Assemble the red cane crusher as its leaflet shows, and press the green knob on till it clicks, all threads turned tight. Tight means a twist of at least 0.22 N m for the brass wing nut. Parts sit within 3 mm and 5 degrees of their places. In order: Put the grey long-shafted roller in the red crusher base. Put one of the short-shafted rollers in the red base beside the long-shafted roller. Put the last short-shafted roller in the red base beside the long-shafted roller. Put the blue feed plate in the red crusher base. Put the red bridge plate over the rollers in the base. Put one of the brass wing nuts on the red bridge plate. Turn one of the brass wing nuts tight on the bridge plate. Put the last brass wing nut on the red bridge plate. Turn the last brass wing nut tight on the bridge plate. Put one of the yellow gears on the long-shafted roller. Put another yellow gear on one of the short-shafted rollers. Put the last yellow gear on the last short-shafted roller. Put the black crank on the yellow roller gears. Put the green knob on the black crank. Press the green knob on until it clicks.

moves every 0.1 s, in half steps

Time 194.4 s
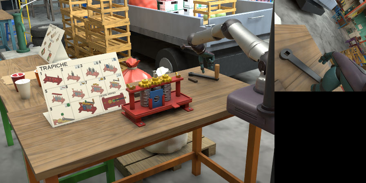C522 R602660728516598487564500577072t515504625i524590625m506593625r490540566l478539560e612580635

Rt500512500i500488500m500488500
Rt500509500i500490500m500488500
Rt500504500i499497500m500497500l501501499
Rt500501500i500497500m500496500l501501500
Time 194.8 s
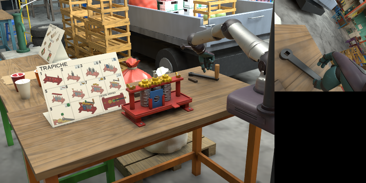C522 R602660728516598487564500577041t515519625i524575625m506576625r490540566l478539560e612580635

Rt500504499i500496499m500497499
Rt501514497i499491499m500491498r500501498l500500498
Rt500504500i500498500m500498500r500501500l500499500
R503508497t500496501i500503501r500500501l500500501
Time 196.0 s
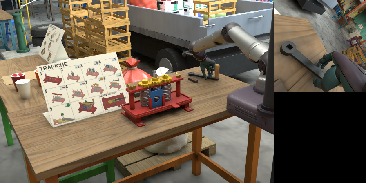C522 R604672728516598487564500577036t515521624i524573626m506573625r490540566l478539560e613585636

hold
Rt500505500i500494500m500495500
hold
Rt500505500i500494500m500495500
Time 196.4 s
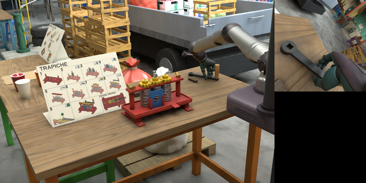C522 R604672728516598487564500577029t515525624i524569626m506569625r490540566l478539560e613585636

Rt500504500i500494500m500495500
Rt500504500i500494500m500495500
Rt500504500i500493499m500495500
R501500499499498501500t500504500i500498499m500499500
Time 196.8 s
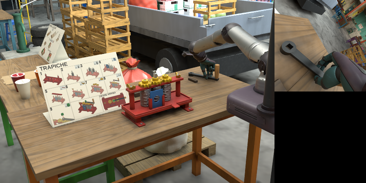C522 R604672728516598487564500577020t515529624i524564626m506564625r490540566l478539560e613585636

R500500497t500503499i500496499m500498499
Rt501514495i499491497m500494497r500500498l501500498
Rt502523492i498486496m499489496r500500497
Rt502526490i497485495m499488495r500500497l501500497
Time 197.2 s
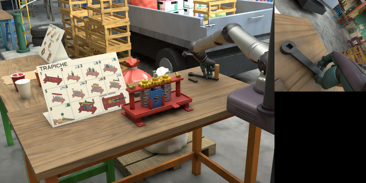C522 R604672728516598487563500578017t516530624i524562625m507563625r490540565l479539558e613585636

Rr500500497
Rt502526490r500500497l501500497
Ri498485495r500500497
Rr500500497l500500498
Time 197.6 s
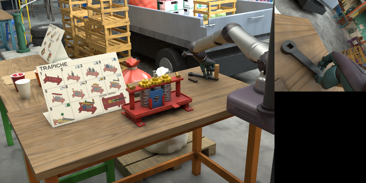C522 R604672728516598487563500578016t515531624i523562626m506562625r490540561l479539555e613585636

Rr500501497l500500498
hold
Rr500501498l500501498
hold
R503500497
Rr499501499l500501499
hold
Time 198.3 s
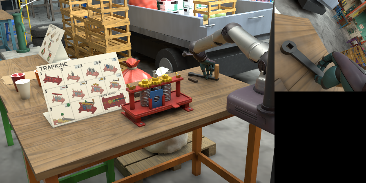C522 R604672728516598487563500578016t515530624i524562626m506562625r490542556l478541551e614585636

hold
R503488497r500502499l500501500
R503476497500500500500
R500462494500498500500
R496448490501494499500
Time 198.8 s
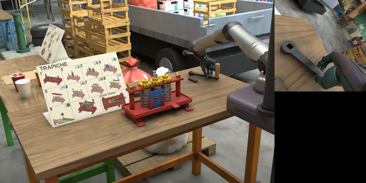C522 R604670727516598487563501578016t515531624i524562626m506562625r490543556l478542551e614583636

R485438476500486500500
R474428459500478500500
R460420436500472500500
R449414419500466500500e505374448
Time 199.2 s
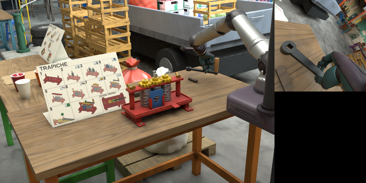C522 R600659721517598489553500585016t515531624i524562626m506562625r490543556l478542551e616569632

R441416404500464500500
R437416397500462500500
R434420391500460500500
R433422390500460500500
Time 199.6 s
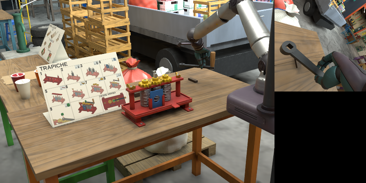C522 R589646705519598493533500594016t515531624i524562626m506562625r490543556l478542551e617549622

R434426389500460500500
R431428389500460500500
R431430386500460500500
R428432386499460501500
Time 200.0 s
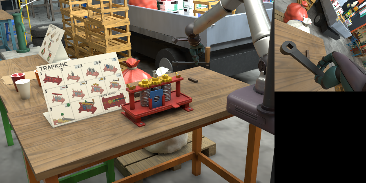C522 R578635687520598498511499599016t515531624i524562626m506562625r490543556l478542551e619535609

R430434384499460501500
R431436386499460499500
R431438386499460499500e507452424
R430442384500460500500
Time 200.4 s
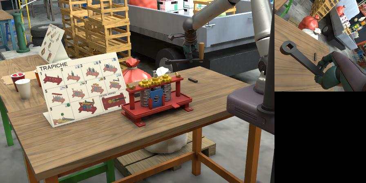C522 R566625669520598503489500599016t515531624i524562626m506562625r490543556l478542551e621526597

R428444383500460500500
R430446381500460500500
R431452383500460500500
R431458386499462501500
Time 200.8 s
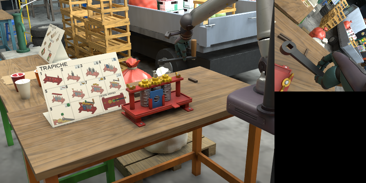C522 R554617650519598508467499594016t515531624i524562626m506562625r490543556l478542551e622520585

R438470396499466501500
R446482410500470500500
R462498431500476500500
R473510451500482500500
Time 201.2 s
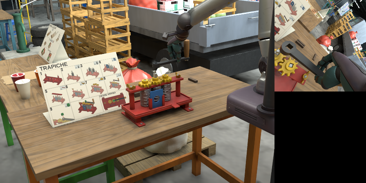C522 R545615636518598511452499587016t515531624i524562626m506562625r490543556l478542551e622518579

R485512473499488501500
hold
R501500496
R504496499500500500500
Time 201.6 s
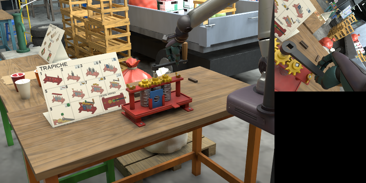C522 R544617634517598511448500585016t515531624i524562626m506562625r490543556l478542551e622518580

hold
hold
R501496501501500499500
R501498504503500497500
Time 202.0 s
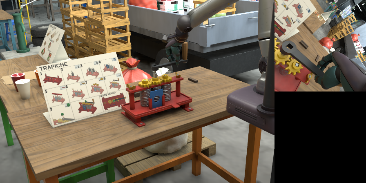C522 R544617634518598511448500586016t515531624i524562626m506562625r490543556l478542551e622518580

R501502504504498496500
R503506503
R503510500503500497500
R501510499503500497500
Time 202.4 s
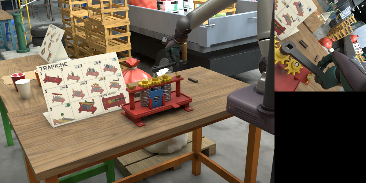C522 R544619635519597513448499585016t515531624i524562626m506562625r490543556l478542551e621518581

R501510499503500497500
R501510499503500497500
R504510499503500497500
R503510497503500497500
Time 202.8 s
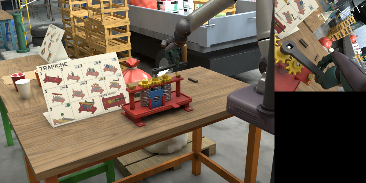C522 R544621635521597514448499585016t515531624i524562626m506562625r490543556l478542551e619519582

R503510497501500496500
R503510497501502496500
R503510497501502496500
R504508499503502497500
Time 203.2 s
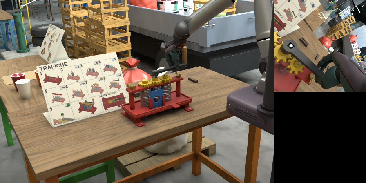C522 R544624634524596515448499586016t515531624i524562626m506562625r490543556l478542551e617520584

R503508497503502497500
R503510497503502497500
R503510497503502497500
R503510497503502497500
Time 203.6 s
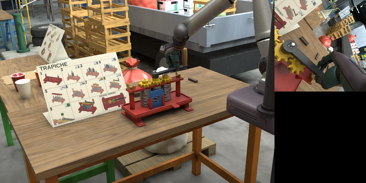C522 R544626634525595516449499586016t515531624i524562626m506562625r490543556l478542551e615521585

R503510497503502497500
R504510496501502496500
R503508497
R504504499
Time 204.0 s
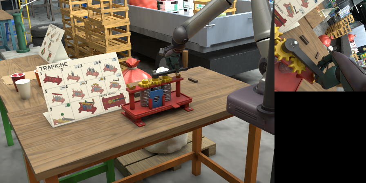C522 R544628634527595517450499587016t515531624i524562626m506562625r490543556l478542551e614522586

hold
hold
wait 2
R504498499t502520493i498488496m500491496
Rt501507498i499496499m500497499
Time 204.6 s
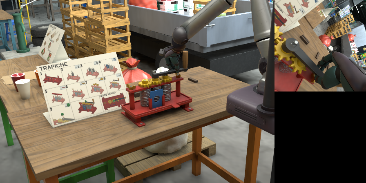C522 R544628634527595517450499587016t515530624i524562626m506562625r490543556l478542551e613522586

Rt500499500i500501500m500501500
Rt500497500i500503500m499503500
Rt500496500i500505500m500505500
Rt500492500i500510499m500508500r500498504l501498502
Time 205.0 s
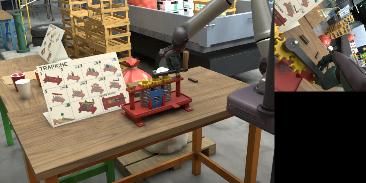C522 R544628634527595517450499587022t515528624i524564626m506565625r490543556l478542551e613522586

Rt500495500i500507499m500506500r500499503l500499503
Rr500498506l501498505
Rr500499504l500499503
Ri500499500r500500504
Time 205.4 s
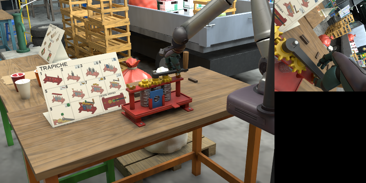C522 R544628634527595517450499587034t515522624i524572625m506571625r490541561l478540555e613522586

R503498500r500500502l500500502
Rr500500502
Rr500500502
Rr500500502l501500502
hold
Rr500499501
hold
R503498500
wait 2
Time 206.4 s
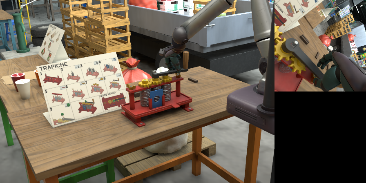C522 R544628634527595517450499587034t515522624i524571625m506572625r490540566l479539559e613522586

R503474500500502503500t500495500i500505500m500505500
R503454500497506506500
R499440501494516514500
R496442504490526521500
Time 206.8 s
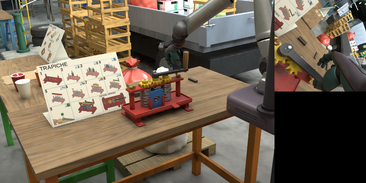C522 R544623634525596515453499588043t515518624i524576625m506576625r490540566l479539559e616520584

R487448507488532525500
R480452508488534528500
R476458509490534530500
R473460509491536531500
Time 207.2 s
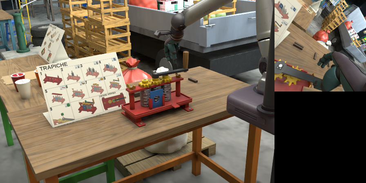C522 R540614635510599504472499596044t515517624i524576625m506576625r490540566l479539559e618519582

R473462512492536532500
R473462512492536532500
R473462515495536532500
R474464517498536532500
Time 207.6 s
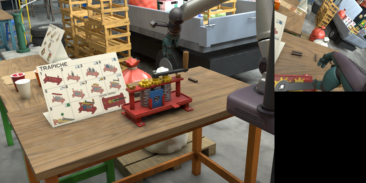C522 R534608637493600500493499600044t515517624i524576625m506577625r490540566l479539559e618519582

R476464521498536532500
R478466521501536533500
R483466525502536534500
R487466529504534533500
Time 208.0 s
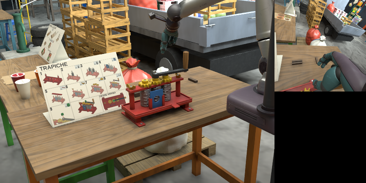C522 R529603641475597504513499599044t515517624i524576625m506577625r490540566l479539559e617519581

R495466535507534533500
R501468538508534531500
R508474540508536531500
R513476540509536530500
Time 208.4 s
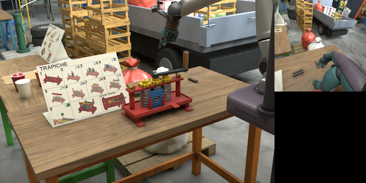C522 R528598648460591514532500595044t515517624i524576625m506577625r490540566l479539559e617519580

R519480540511536531500
R522484540512536530500
R525488537515536530500
R525494537515534527500
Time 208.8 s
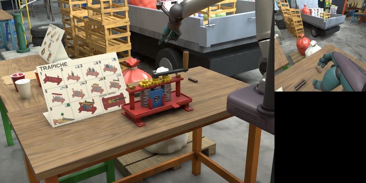C522 R531595655450581530551500586044t515517624i524576625m506577625r490540566l479539559e617518578

R524500530514530523500
R518506522511522517500
R511506512508514511500
hold
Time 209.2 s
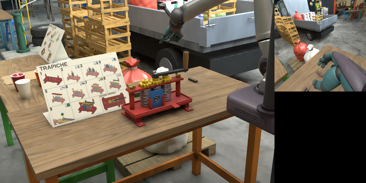C522 R533596659447574541561500579044t515517624i524576625m506577625r490540566l479539559e615519579

hold
hold
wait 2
B500503500
B500508500
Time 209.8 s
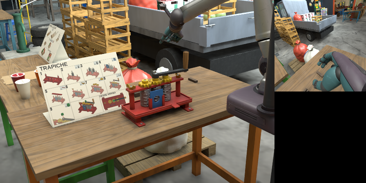C522 R533596659447574541561500579044t515517624i524576625m506577625r490540566l479539559e615519579

B500514500
B500520500
B500525500
B500531500
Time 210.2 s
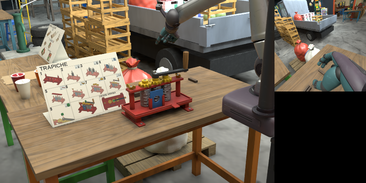C522 R527596655447574541561500579044t515517624i524576625m506577625r490540566l479539559e608519575

B500536500
B500541500
B499545500
B499550500
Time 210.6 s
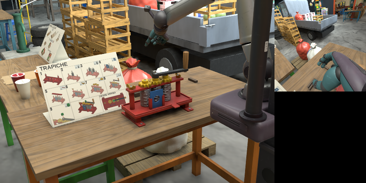C522 R513596647447574541561500579044t515517624i524576625m506577625r490540566l479539559e594519566

B499555500
B500559500
B500562500
R501500499 B500565500
